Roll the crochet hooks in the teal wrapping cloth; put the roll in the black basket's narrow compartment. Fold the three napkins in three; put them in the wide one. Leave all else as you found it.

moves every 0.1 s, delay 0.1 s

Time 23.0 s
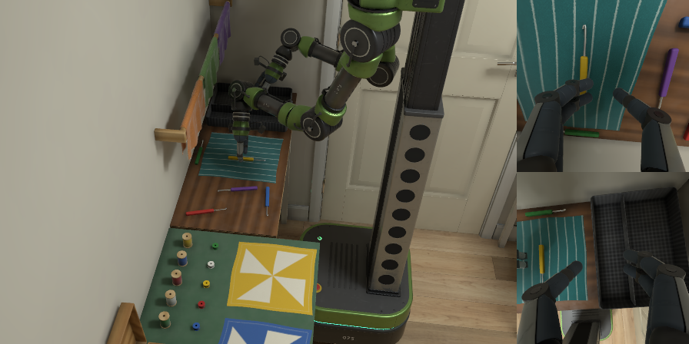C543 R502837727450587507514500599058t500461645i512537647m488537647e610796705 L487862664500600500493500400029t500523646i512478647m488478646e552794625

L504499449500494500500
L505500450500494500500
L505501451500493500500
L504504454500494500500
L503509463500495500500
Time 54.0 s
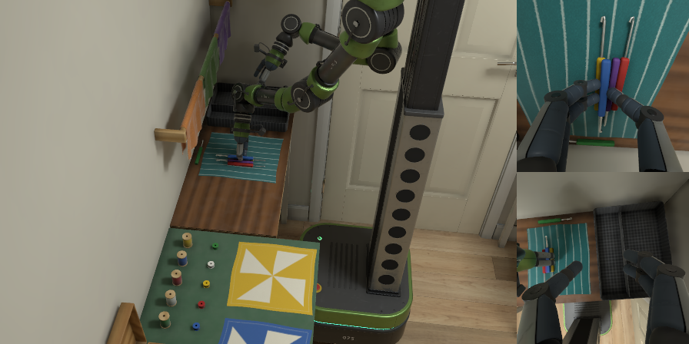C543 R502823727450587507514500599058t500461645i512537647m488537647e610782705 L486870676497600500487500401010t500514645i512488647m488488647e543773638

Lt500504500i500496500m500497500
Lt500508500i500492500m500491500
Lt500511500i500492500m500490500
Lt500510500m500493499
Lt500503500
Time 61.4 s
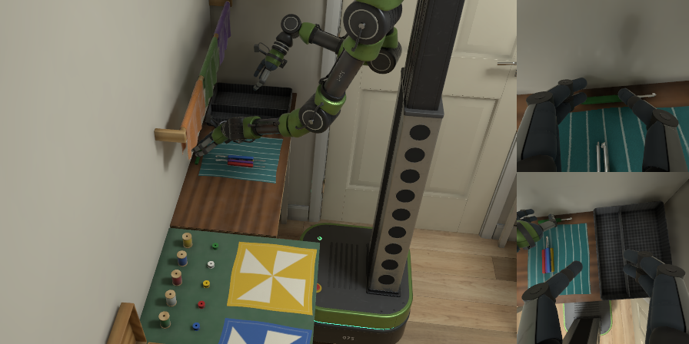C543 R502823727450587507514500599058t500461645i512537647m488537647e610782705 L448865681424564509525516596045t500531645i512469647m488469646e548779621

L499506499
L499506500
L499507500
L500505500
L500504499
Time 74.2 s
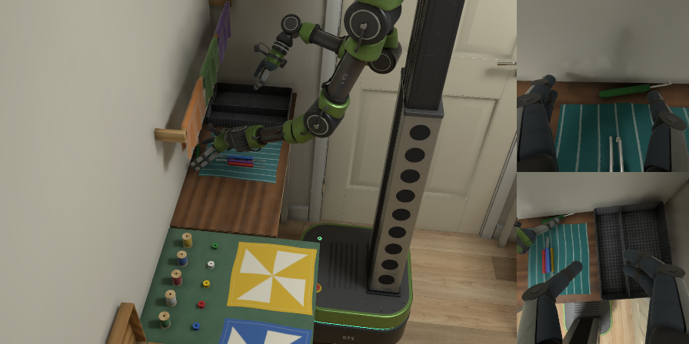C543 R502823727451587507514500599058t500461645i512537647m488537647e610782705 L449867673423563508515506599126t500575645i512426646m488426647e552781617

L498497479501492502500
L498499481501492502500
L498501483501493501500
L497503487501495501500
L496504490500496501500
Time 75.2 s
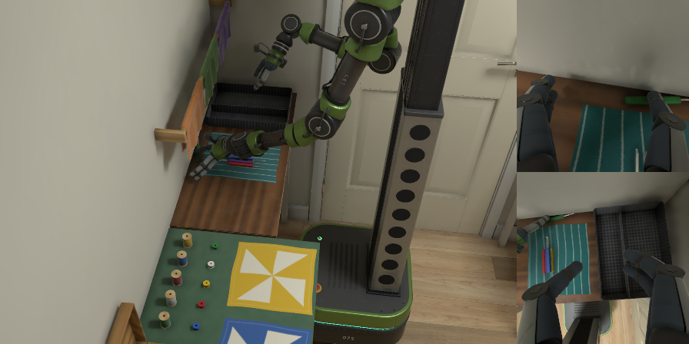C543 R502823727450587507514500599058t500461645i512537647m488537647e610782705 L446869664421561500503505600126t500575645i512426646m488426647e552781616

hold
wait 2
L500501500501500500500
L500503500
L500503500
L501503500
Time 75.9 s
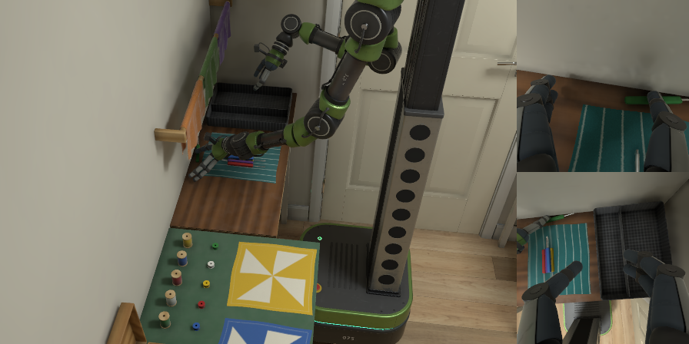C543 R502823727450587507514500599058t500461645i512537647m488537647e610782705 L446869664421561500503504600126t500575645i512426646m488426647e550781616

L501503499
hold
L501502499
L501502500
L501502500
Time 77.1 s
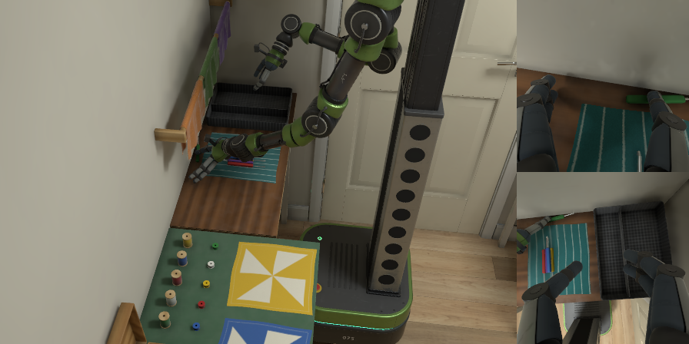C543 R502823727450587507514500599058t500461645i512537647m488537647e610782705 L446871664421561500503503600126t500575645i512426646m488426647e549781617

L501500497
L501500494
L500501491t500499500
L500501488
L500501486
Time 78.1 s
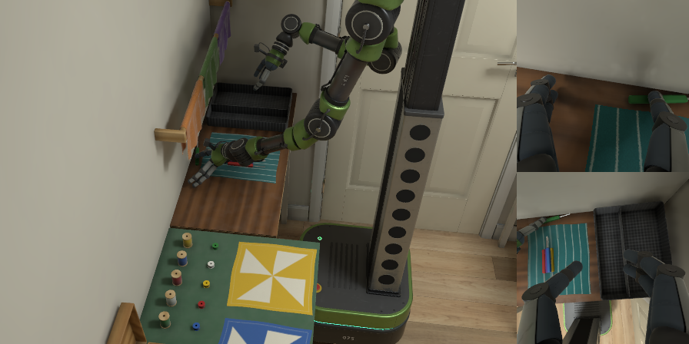C543 R502823727450587507514500599058t500461645i512537647m488537647e610782705 L446871658421561501503503600126t500576645i512426646m488426647e551781614

hold
hold
L500501498t500495502
L500501496
L499501492
L499501488t500495502
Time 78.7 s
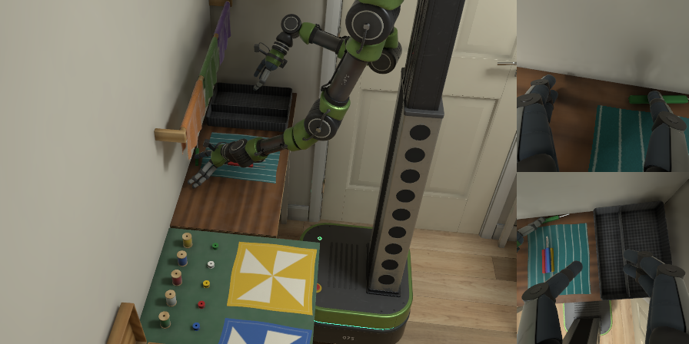C543 R502823727450587507514500599058t500461645i512537647m488537647e610782705 L445871657421561501503503600126t500576645i512426646m488426647e551781614

L499501484
L498501481
L498501479
L498501478t500495503
L498501477
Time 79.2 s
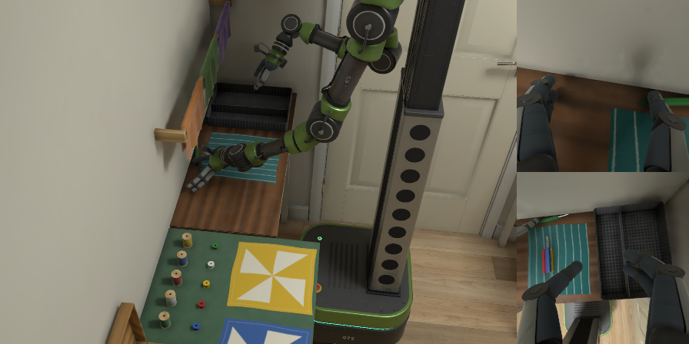C543 R502823727450587507514500599058t500461645i512537647m488537647e610782705 L444871650421561501504503600126t500576645i512426646m488426647e552782612

L498501477
L498501477t500494502
L497500478t500498500
L497499479499500500500t500503498
L498499481t500504498
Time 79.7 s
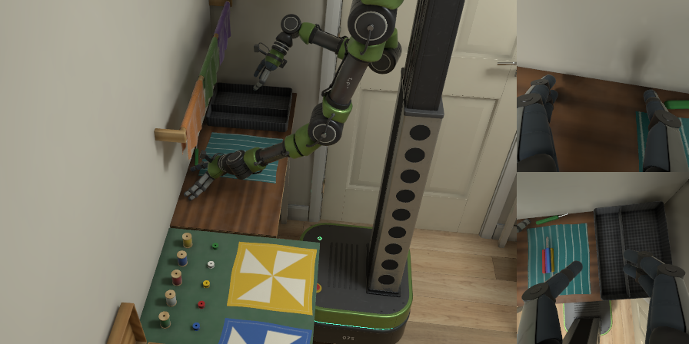C543 R501823727451587507514500599058t500461645i512537647m488537647e610782705 L443872641421562501504504600126t500572647i512426646m488426647e552782609

L499500484
L499500488
L500501491t500501500
hold
hold
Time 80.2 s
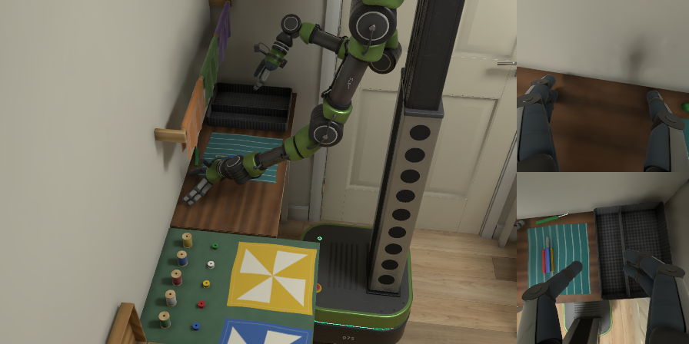C543 R502823727450587507514500599058t500461645i512537647m488537647e610782705 L443872637421562500504504600126t500575646i512426646m488426647e552782608

hold
hold
L501495500
L501491501
L501487505
L502487510
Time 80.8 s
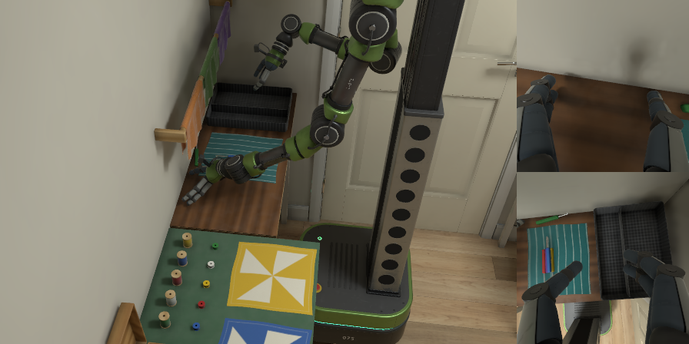C543 R502823727451587507514500599058t500461645i512537647m488537647e610782705 L442870637421562500503504600126t500575646i512426646m488426647e554783608

L503490519
L503493528
L503496534
L504498536
L504499537
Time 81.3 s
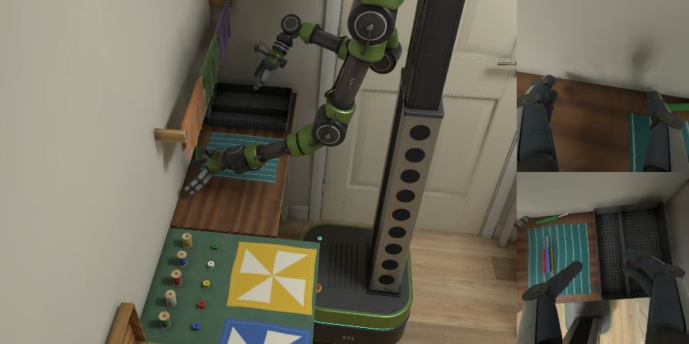C543 R502823727451587507514500599058t500461645i512537647m488537647e610782705 L443867648421562500503504600126t500575646i512426646m488426647e555783610

L504498537
L504498537
L505499536
L504499536
L504499536
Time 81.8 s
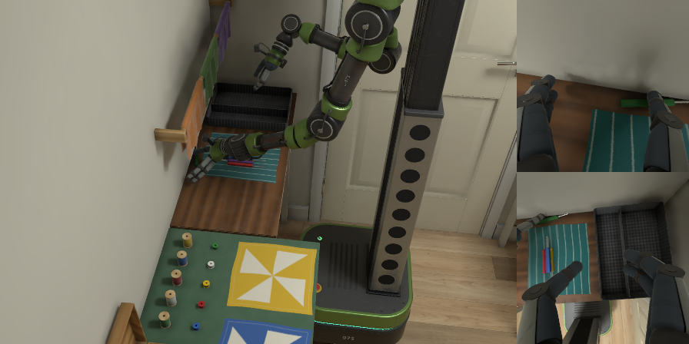C543 R502823727450587507514500599058t500461645i512537647m488537647e610782705 L445867663421562500503504600126t500575646i512426646m488426647e552781615

L504501533500500500500
L503502529
L503504522
L502504515
L502504508
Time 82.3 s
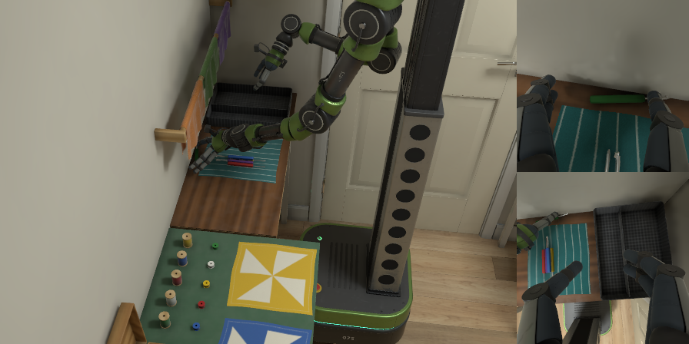C543 R502823727450587507514500599058t500461645i512537647m488537647e610782705 L446868674421562500503504600126t500575646i512426646m488426647e547779621

hold
hold
hold
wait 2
L500500500
L499502500
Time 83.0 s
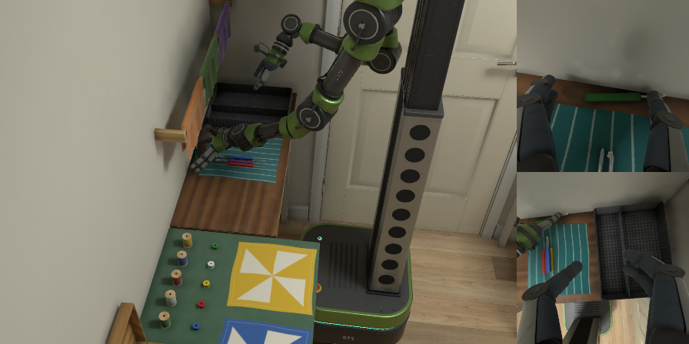C543 R502823727450587507514500599058t500461645i512537647m488537647e610782705 L446869675421562500503504600126t500575646i512426646m488426647e546779622

L499504500
L499504499
L499503499
hold
hold
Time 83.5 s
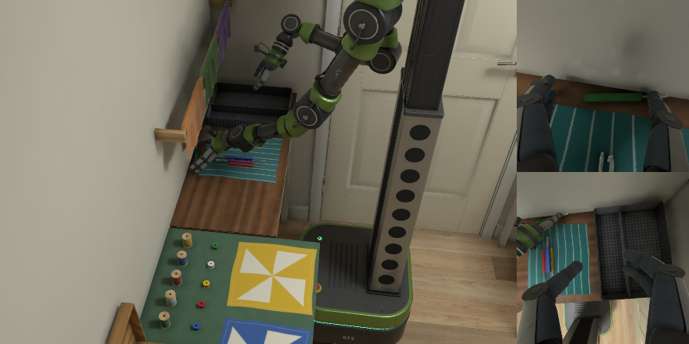C543 R502823727451587507514500599058t500461645i512537647m488537647e610782705 L445871675421562500503504600126t500575646i512426646m488426647e543777624

L501500497
L500499495
L500499493
L500499492
L501499492
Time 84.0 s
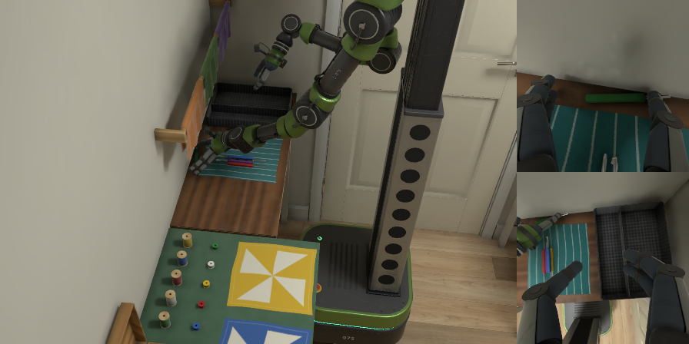C543 R502823727450587507514500599058t500461645i512537647m488537647e610782705 L445871674421562500503504600126t500575646i512426646m488426647e544778623

L501499492
L500499492
L500499492
L500499492
L500499492
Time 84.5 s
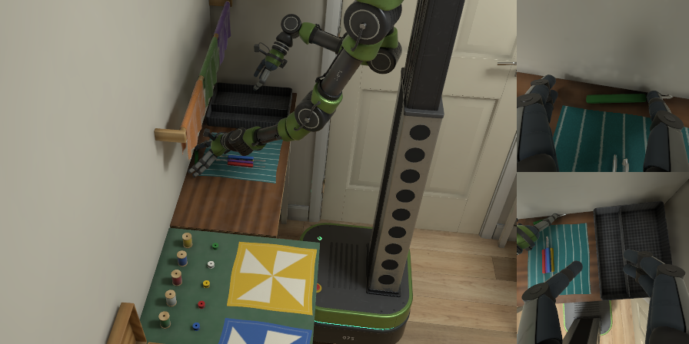C543 R502823727450587507514500599058t500461645i512537647m488537647e610782705 L445871671421562500503504600126t500575646i512426646m488426647e545779621

L500499492
L500499492
L500500492
L500500492
L500499492
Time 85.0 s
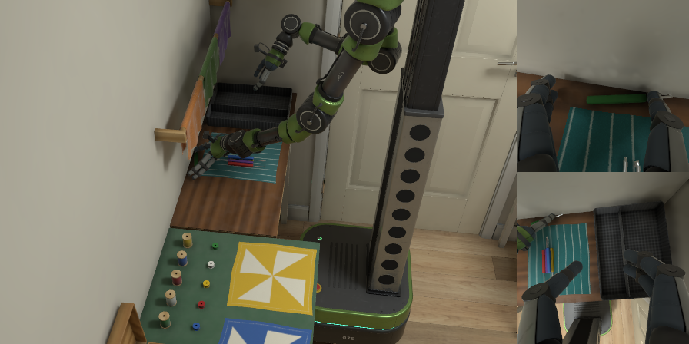C543 R502823727450587507514500599058t500461645i512537647m488537647e610782705 L444871668421562500503504600126t500575646i512426646m488426647e546779620

L500499492
L500499492
L500499491
L500499491t500499500
L500499492
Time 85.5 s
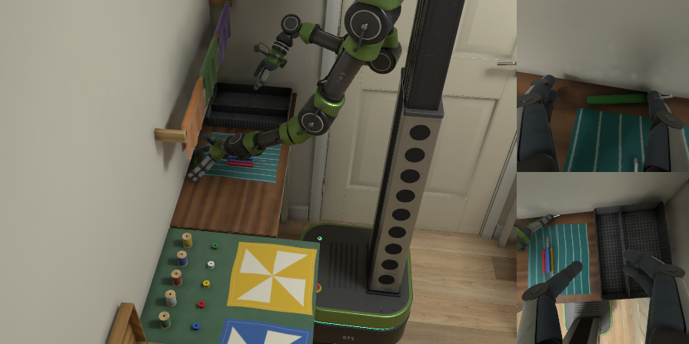C543 R502823727450587507514500599058t500461645i512537647m488537647e610782705 L444871664421562500503504600126t500575646i512426646m488426647e547780618

L500499492
L500499492
L500499492
L500499492
L500499492
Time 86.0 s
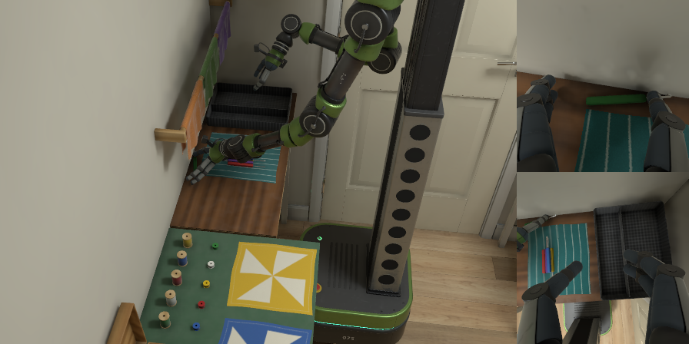C543 R502823727450587507514500599058t500461645i512537647m488537647e610782705 L444871661421562500503504600126t500575646i512426646m488426647e548780616

L500499492
L500499492
L500499492
L500499492
L500499493
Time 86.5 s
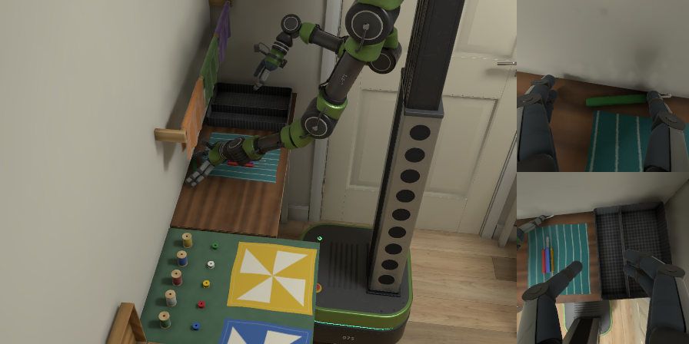C543 R502823727450587507514500599058t500461645i512537647m488537647e610782705 L443871658421562500503504600126t500575646i512426646m488426647e549781615

L500499494
hold
hold
hold
hold
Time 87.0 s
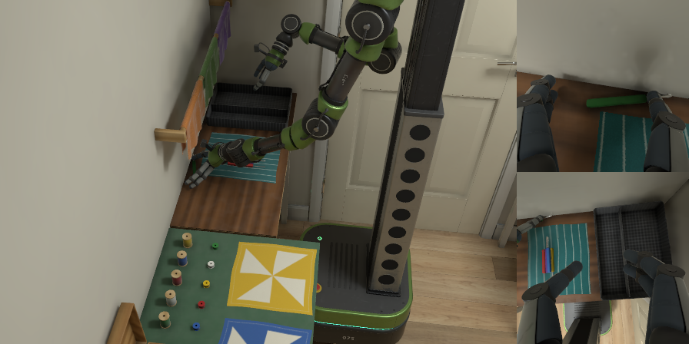C543 R502823727450587507514500599058t500461645i512537647m488537647e610782705 L443871656421562500503504600126t500575646i512426646m488426647e549781615

L501500498
L501500496
L501500493
L500500490
L500500488t500501500
L500499487
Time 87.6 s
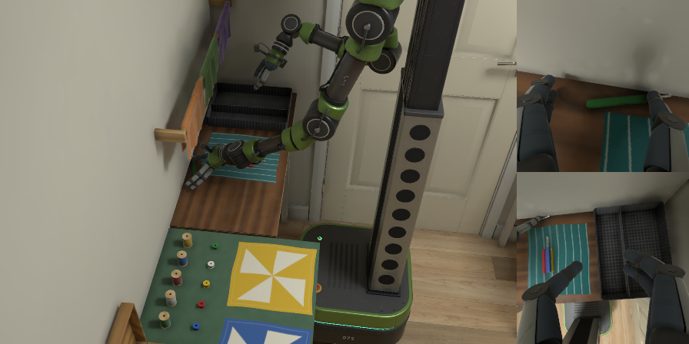C543 R502823727450587507514500599058t500461645i512537647m488537647e610782705 L443871654421562500503504600126t500575645i512426646m488426647e549781614

L500499486
L500499485t500499500
L500499485t500498500
L500500485
L500500485
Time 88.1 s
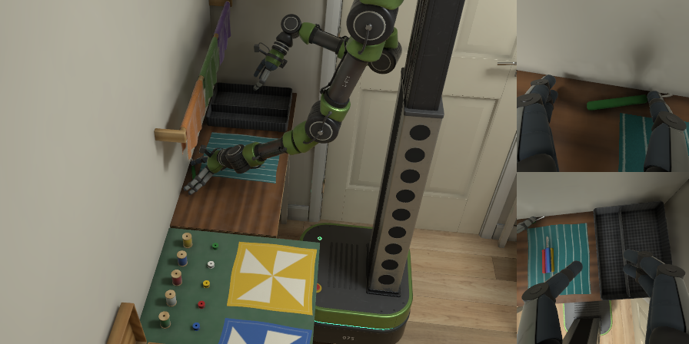C543 R502823727450587507514500599058t500461645i512537647m488537647e610782705 L443871648421562500503504600126t500575645i512426646m488426647e551782612

L501500485
L501500485t500500501
L501499486
L501499485
L502499485
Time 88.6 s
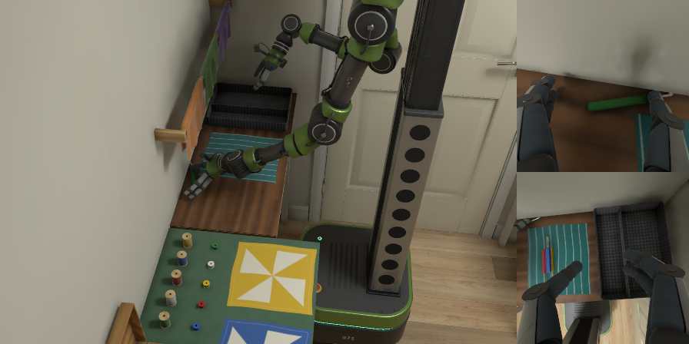C543 R502823727450587507514500599058t500461645i512537647m488537647e610782705 L443871642421562500503504600126t500576645i512426646m488426647e552782610

L502500485
L503500485
L503500486
L503500485t500498500
L503500486
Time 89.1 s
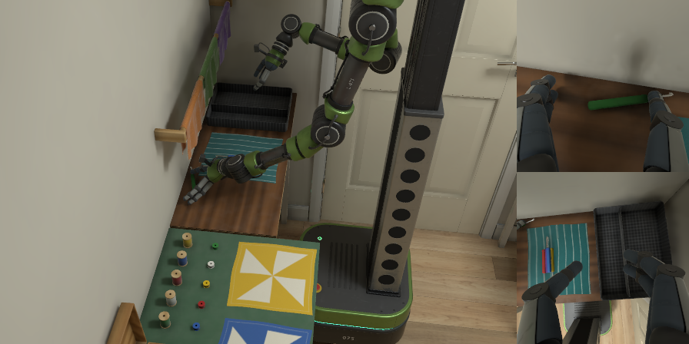C543 R502823727450587507514500599058t500461645i512537647m488537647e610782705 L443871636421562500503504600126t500576645i512426646m488426647e554783608

L503499488
L503499491
L502499494t500499501
hold
L501500498
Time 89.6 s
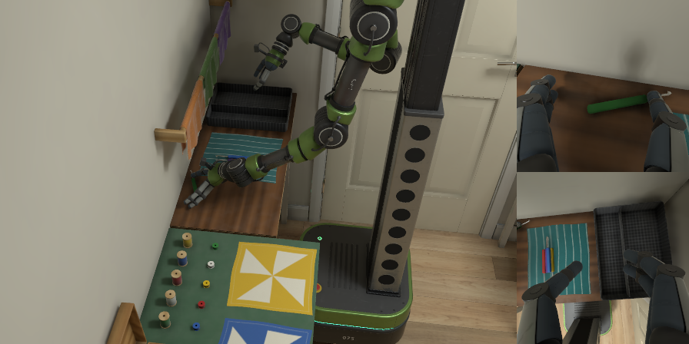C543 R502823727450587507514500599058t500461645i512537647m488537647e610782705 L444871633421562500503504600126t500575645i512426646m488426647e555783607

hold
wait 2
L501499497
L501499495
L500499492
L500500490
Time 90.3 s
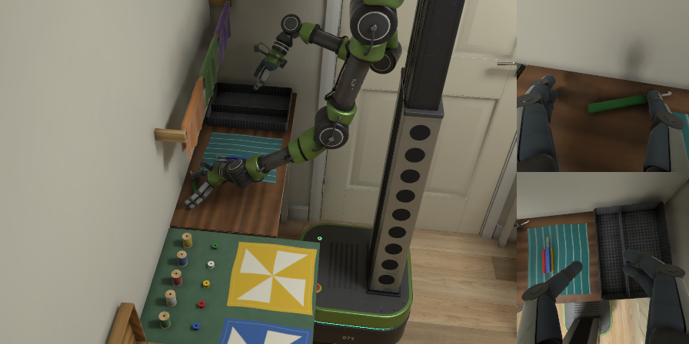C543 R502823727450587507514500599058t500461645i512537647m488537647e610782705 L444871631421562500503504600126t500575646i512426646m488426647e556783607

L500500487
L500499485
L500499483t500498500
L500499483
L500499484
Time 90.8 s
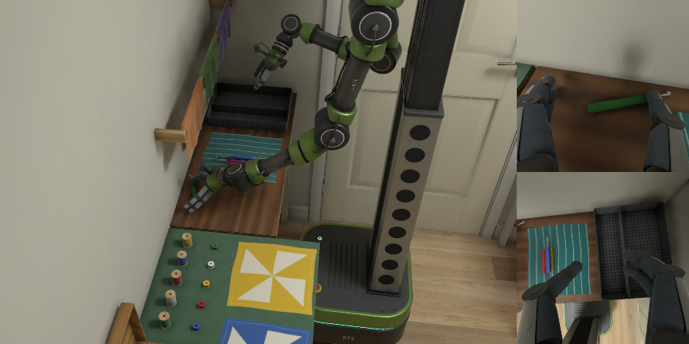C543 R502823727450587507514500599058t500461645i512537647m488537647e610782705 L444871625421562500503504600126t500574646i512426646m488426647e556783605

L500499487
L500499489t500501500
L500499493
hold
L501500498
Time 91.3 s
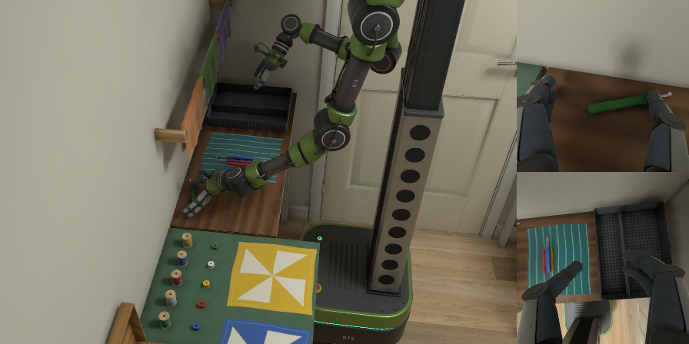C543 R502823727450587507514500599058t500461645i512537647m488537647e610782705 L443871621421562500503504600126t500575645i512426646m488426647e555783604

hold
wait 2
L502499499
L503499498t500499501
L505500496
L507500495
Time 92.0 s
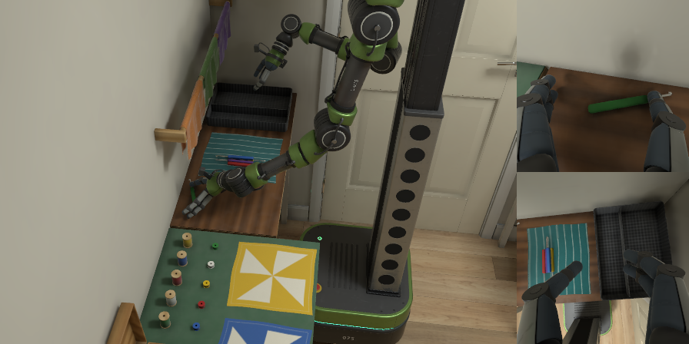C543 R502823727451587507514500599058t500461645i512537647m488537647e610782705 L444871621421562500503504600126t500575646i512426646m488426647e556783604

L509500495
L511500495
L511500495
L512500495t500499500
L512500495
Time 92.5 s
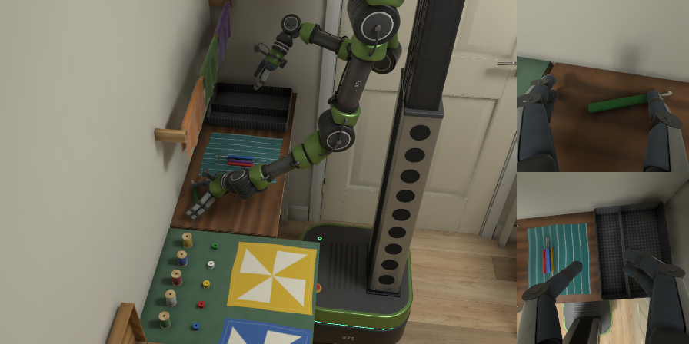C543 R502823727450587507514500599058t500461645i512537647m488537647e610782705 L447871619421562500503504600126t500575646i512426646m488426647e560784604

L513500495
L512500495
L512499495t500498500
L511499495t500499500
L512499496t500501500
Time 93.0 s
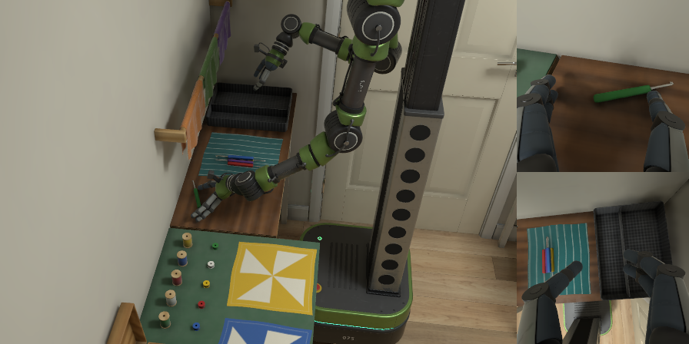C543 R502823727451587507514500599058t500461645i512537647m488537647e610782705 L452871617421562500503504600126t500574646i512426646m488426647e565784604

L512499496
L512499496
L512499496
L512499496
L511500496
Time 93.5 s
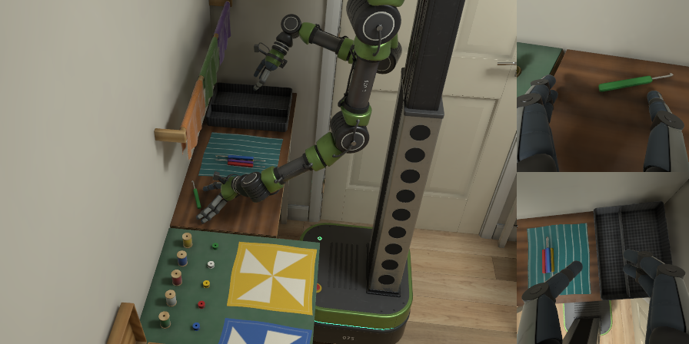C543 R502823727450587507514500599058t500461645i512537647m488537647e610782705 L457871615421562500503504600126t500575646i512426646m488426647e570785604

L510500496
L508500497
L506499498
L504499499
hold
